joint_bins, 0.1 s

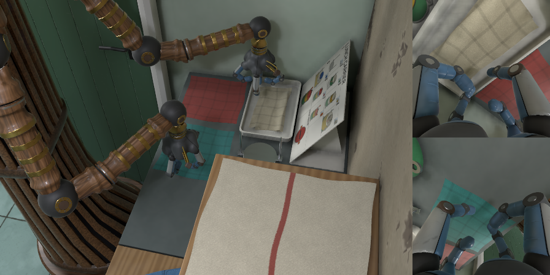R joints 65 24 -108 111 26 -97 -109, 475 -43 870, 1 10 -99, -94 35 3, 47, tips 0 -32 177, 34 0 132, 0 35 179, -34 0 132. L joints -4 26 23 75 -9 -99 67, 711 363 872, 0 -2 -100, -8 -100 2, 47, tips 0 32 177, 34 0 132, 0 -35 179, -34 0 132. Torso joints 541. Base. Camera 760 -1027 2155, -13 65 -75, 99 13 -6

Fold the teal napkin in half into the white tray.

128 128 128 128 128 128 128 61 128 128 128 128 128 128 128 128 128 128 128 128 123 124 129 138 127 123 140 61 128 128 128 128 128 128 128 128 128 128 128 128 128 128 128 128
